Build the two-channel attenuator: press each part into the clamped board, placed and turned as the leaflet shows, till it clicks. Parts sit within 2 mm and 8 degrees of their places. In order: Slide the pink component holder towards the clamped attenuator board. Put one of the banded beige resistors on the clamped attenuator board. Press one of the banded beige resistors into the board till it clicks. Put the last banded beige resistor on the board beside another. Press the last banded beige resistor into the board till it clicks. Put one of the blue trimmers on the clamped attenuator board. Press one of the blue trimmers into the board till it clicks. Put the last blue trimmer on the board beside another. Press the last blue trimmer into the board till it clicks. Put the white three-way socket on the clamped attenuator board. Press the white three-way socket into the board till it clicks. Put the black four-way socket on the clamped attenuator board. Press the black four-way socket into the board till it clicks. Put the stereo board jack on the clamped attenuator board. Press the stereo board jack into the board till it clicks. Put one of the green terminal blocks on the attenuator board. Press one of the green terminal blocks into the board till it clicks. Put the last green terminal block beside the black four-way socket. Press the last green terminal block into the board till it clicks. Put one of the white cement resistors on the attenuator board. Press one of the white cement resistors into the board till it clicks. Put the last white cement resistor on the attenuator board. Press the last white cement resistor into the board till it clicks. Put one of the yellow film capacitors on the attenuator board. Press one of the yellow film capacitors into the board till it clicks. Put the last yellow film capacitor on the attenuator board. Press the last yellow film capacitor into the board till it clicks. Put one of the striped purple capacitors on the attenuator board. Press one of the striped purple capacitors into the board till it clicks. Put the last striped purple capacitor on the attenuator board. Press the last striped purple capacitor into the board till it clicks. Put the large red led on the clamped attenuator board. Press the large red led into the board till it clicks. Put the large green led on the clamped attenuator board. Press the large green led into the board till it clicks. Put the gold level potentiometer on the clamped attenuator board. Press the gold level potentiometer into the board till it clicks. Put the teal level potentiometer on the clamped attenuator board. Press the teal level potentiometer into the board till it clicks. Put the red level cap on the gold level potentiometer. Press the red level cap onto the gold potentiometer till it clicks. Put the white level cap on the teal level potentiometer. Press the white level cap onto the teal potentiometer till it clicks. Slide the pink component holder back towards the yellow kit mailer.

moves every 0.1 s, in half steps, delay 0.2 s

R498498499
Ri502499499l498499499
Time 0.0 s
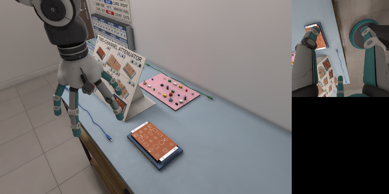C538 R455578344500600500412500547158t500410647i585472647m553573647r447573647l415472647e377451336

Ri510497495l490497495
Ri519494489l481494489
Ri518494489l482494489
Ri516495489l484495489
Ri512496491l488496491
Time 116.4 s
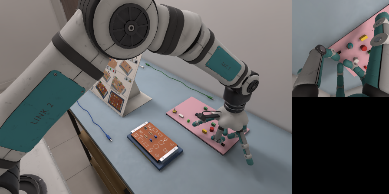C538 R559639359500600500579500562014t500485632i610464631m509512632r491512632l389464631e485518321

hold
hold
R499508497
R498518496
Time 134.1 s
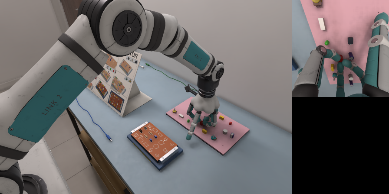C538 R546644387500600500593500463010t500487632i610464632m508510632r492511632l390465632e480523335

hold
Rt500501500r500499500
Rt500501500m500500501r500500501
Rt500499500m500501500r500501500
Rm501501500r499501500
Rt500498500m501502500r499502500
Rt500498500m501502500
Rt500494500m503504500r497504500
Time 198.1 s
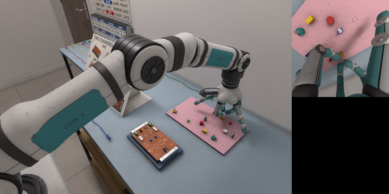C538 R569641393500600500579500562016t500484632i612464629m509513632r490513632l387463629e490546338

R499508497
hold
hold
Rt500501500m499499500r501499500
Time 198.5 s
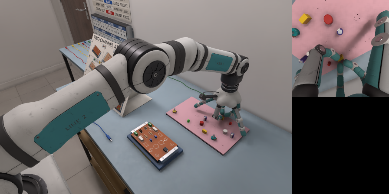C538 R569644393500600500579500562016t500484632i612464629m509513632r490513632l387463629e490547338

Rt500505500m497496500r503496500
hold
Rt500505500m497496500r503496500
Rt500505500m497496500r503496500
Rt500501500m499500500r501500500
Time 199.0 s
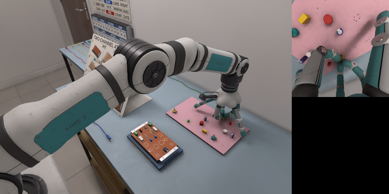C538 R569644393500600500579500562008t500489632i612464629m507509633r493510633l387463629e490547338

Rt500501498i498500502m499499498r501499498l502501502
Ri496501503l503501503
Ri495501504l504501503
Rt500501499l504501504
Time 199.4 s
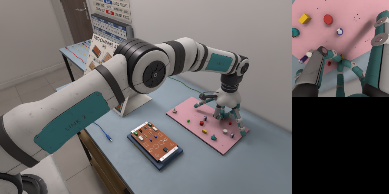C538 R569644393500600500579500562007t500489632i611464631m507509633r493510633l389464630e490547338

hold
R499496497i499501501l502501502
R499484497l501500500
R497470498i499501501l499500499
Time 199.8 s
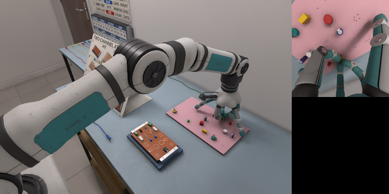C538 R569644393500600500579500562007t500489632i608465633m507509633r493509633l392465634e490547338

R490460497l501500500
R482460492i499500501
R474462489
R466468487
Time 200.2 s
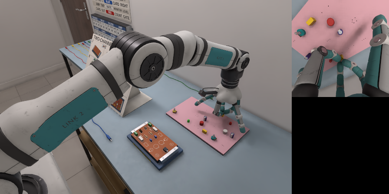C538 R567637393501600500579500562007t500489632i607465634m507509633r493509633l394465634e488540337

R455474483
R445480479
R435486476
R427490473
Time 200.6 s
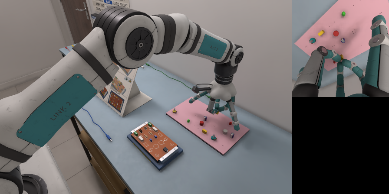C538 R557632390501600500579499562007t500489632i606465635m507509633r493509633l394465634e482526334

R415494471
R402496465501500503500
R391498461
R384498460
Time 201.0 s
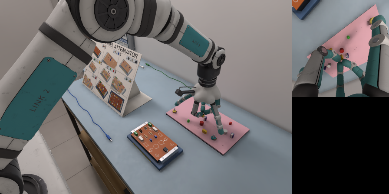C538 R539631383500600500579499562007t500489632i606465635m507509633r493509633l394465634e472511330

R389500460
R399502463
R412506469
R427510473499498502500
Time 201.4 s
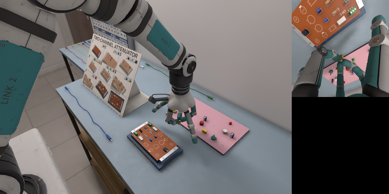C538 R515631375500600501579499562007t500489632i606465635m507509633r493509633l394465634e460499324

R448516481
R466520487
R482520492
R494516494
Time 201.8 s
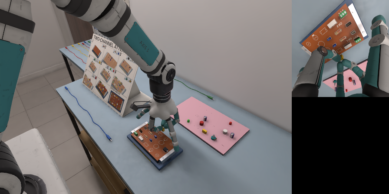C538 R502635371500600500578500563007t500489632i606465635m507509633r493509633l394465634e455496323

R499508497
hold
hold
hold
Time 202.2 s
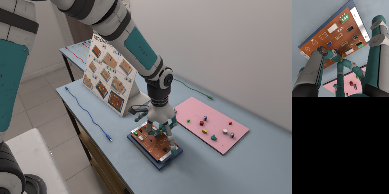C538 R501637371500600500578500563007t500489632i606465635m507509633r493509633l394465634e456496324

hold
R499500497
R499502497
R499502497
R501502498
R501502498
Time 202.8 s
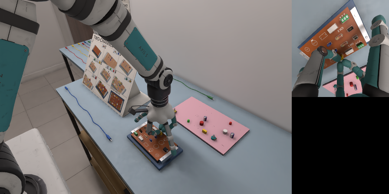C538 R501638371500600500578500563007t500489632i606465635m507509633r493509633l394465634e456497324

hold
hold
R499498497
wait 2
Rt500501500m500499500r501500500
Rt500499500m500501500r500501500
Rm501501500r499501500
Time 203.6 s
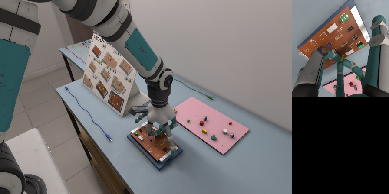C538 R502638371500600500578500563007t500489632i606465635m507509633r493509633l394465634e456497325

Rt500498500r499501500
Rt500498500i503499498m501502500r499501500l497499498
Ri505499496l495499496
R499496497t500499500i505499496l495499496
R498492496i503499497r500501500l496499497
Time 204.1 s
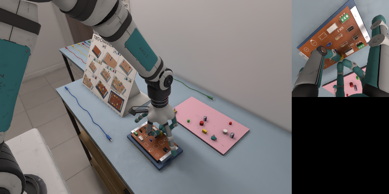C538 R502638371500600500578500563011t500487632i608465633m508511633r492511633l393465633e456497325

R498490496l497499498
R498490496i502499498
Ri503499497
hold
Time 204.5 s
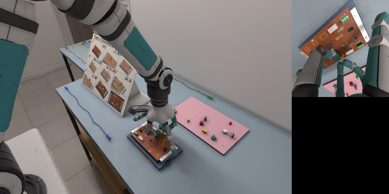C538 R501637371500600500578500563012t500486632i610464631m508512633r492511633l387463629e455496324

Rt500502500i502499498m499498500r501498500
Rt500505500m497496500r503496500
Rm497496500r503496500
Rt500505500m497496499r503495499
Rt500505500m496495500r504495500
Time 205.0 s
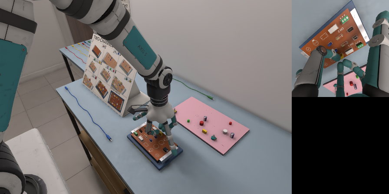C538 R501636371500600500578500563007t500489633i613463629m507510633r493510633l387463629e455496324

Rt500505500m495495501r505495501
Rt500501500m498499499r502499499
Rt500502499i498501502m497498497r504498497l501500501
Rt500503498i497501502m496498496r504497497l502501502
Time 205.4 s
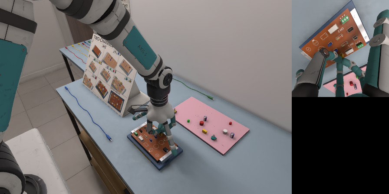C538 R501636371500600500578500563000t500494634i613463629m506506636r494506636l387463629e455496324

R499502497i497501503r504497498l503501502
R499508497i497501502l503501502
R499512497i496501503l502500501
R499516497i497501502r504498498l503501502
R498520496i498501502
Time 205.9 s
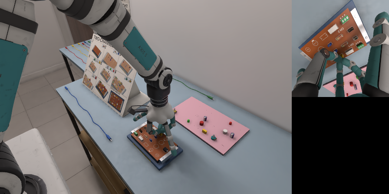C538 R501637371500600500578500563000t500494633i609464632m506505634r494505634l391465632e456496324

R498522496l502501502
R496522495
R496520495
R496512495
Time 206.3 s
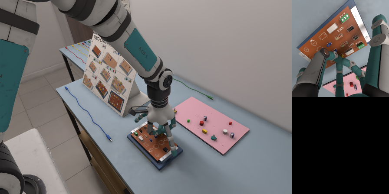C538 R502638371500600501578499563000t500494632i607465634m506505633r494504633l393465634e456497325

R496502495
R498492496
R498484496
R499478497t500499499i502499499m498500498r502500498l499500499
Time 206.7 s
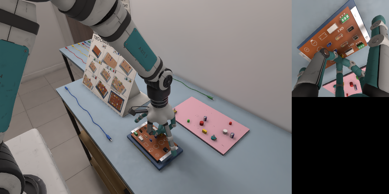C538 R501638371500600500578500563000t500494633i606466635m506505634r494505634l393465634e456496324

R499476497t500494499i504498496m501504498r499505498l496499497
R499480497t500491499i506498495m503507498r497507497l494498495
R499486497t500492500i504499496r497507499
Rr498505500
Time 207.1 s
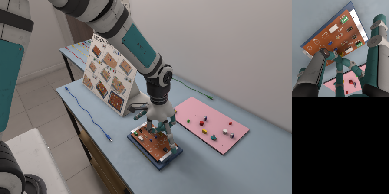C538 R501633371500600500578500563004t500491633i608465634m507507633r493507633l391465633e454495322

Ri504499496
hold
hold
R513498498
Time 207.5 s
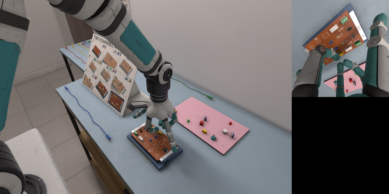C538 R501632371500600500578500563016t500484633i609465632m509513632r491513633l388464630e453494322

R528498500
R545500503
R560498505
R579498507
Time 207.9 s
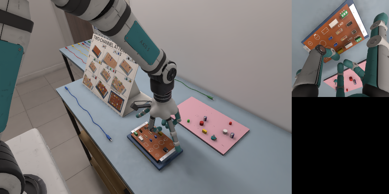C538 R507632371500600500578500563016t500484633i610464632m510513632r491513633l388464630e456496323

R594498506
R598500507501502498500
R597502508
R586506507
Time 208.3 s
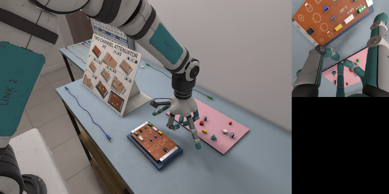C538 R526633374499600500578500562016t500484633i610464632m510513632r491513633l388464630e466503325

R571510505
R554512504
R538516502
R523516500
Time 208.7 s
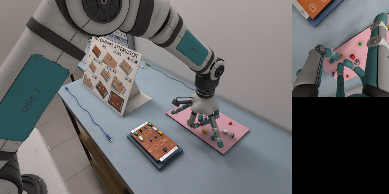C538 R543635375500600500579500562016t500484633i610464632m510513632r491513633l388464630e476512327

R510516499
R503508499
hold
hold
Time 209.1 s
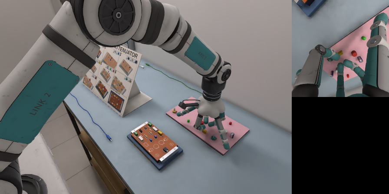C538 R546638376500600500579500562016t500484633i610464632m510513632r491513633l388464630e478516328

hold
R499508497
R499518497
R499522497
R498518499
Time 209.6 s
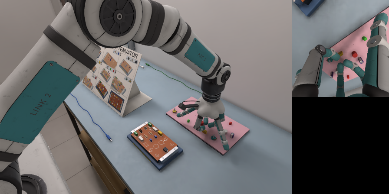C538 R546641375500600500579500562016t500484633i610464632m510513632r491513633l388464630e479517329

R498514499
R499510497
hold
hold
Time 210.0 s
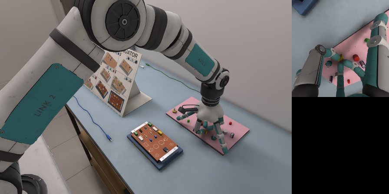C538 R546644376500600500579500562016t500484633i610464632m510513632r491513633l388464630e480518330

Rt500502500i503499497m499499500r501498500
Rt500505500m497496500r503495500
Rt500505500
Rt500505500m497496500r503495500
Rt500505500m497496500r504495499
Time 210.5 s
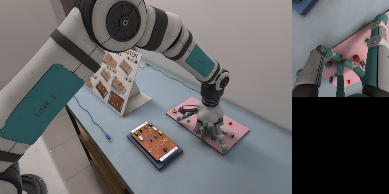C538 R546644375500600500579500562009t500488633i610464632m508510633r493510633l388464630e480518329

Rt500502499m499499499r501498498
Rt500501498i501499499m499499498l503501502
Ri501500499l504501503
Rl504501504
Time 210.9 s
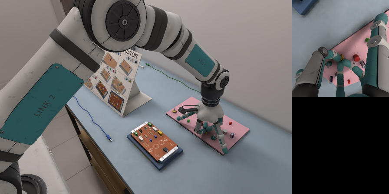C538 R546644375500600500579500562007t500489634i610464632m507510634r493509634l388464630e480518329

Ri500501500
hold
R498496499i501499499l501500500
R498484499
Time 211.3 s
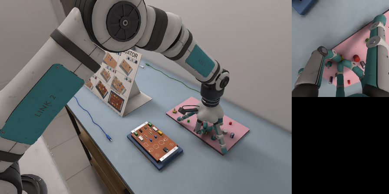C538 R546644375500600500579500562007t500489633i607466635m507510633r493509633l391465633e480518329

R497470498
R491460495
R483458493
R473462491
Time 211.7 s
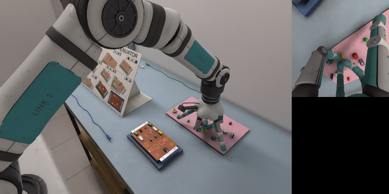C538 R545639375500600500579500562007t500489633i608465634m507510633r493509633l396466637e478515328

R462468489
R453474486
R445480484
R432486481499500502500
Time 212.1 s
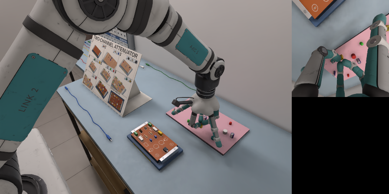C538 R537632373500600500579499562007t500489633i608465634m507510633r493509633l396466637e471507325

R423492478
R407496473499498502500
R393498469
R388498469500498500500
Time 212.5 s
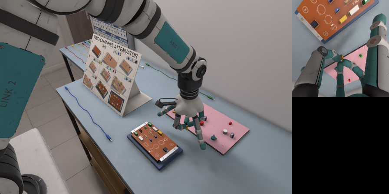C538 R520630369500600500578500562007t500489633i608465634m507510633r493509633l396466637e462498322

R393500469
R405506472501498503500
R421512477
R443516483
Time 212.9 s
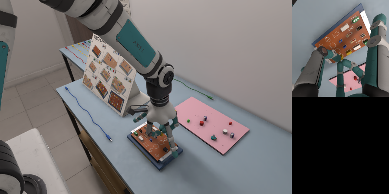C538 R497631362500600500577500563007t500489633i608465634m507510633r493509633l396466637e449491316

R461520487
R479520492
R493516496
R499508497
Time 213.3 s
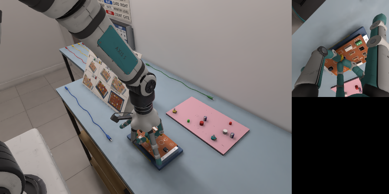C538 R487635360500600500577500564007t500489633i608465634m507510633r493509633l396466637e447490317

hold
hold
R501500498
hold
R501502498
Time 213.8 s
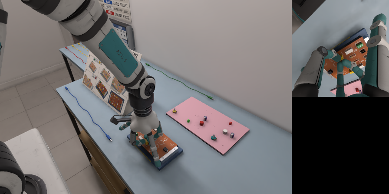C538 R487637360499600500577501563007t500489633i608465634m507510633r493509633l396466637e448490318

R499504497
R499504497
R499502497
R499502497
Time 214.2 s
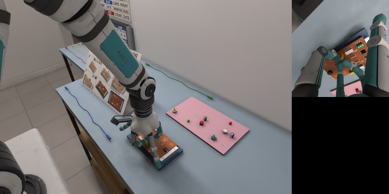C538 R487638360499600500577501563007t500489633i608465634m507510633r493509633l396466637e449491318

hold
hold
R499498497
R499494497
R499494497l495499496
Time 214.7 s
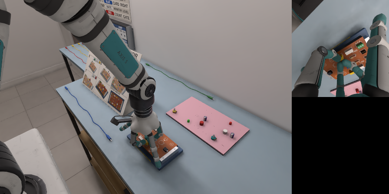C538 R487638360499600500577501563007t500489632i608465634m507510633r493509633l396466637e449491318

hold
hold
R498498496
R498500496
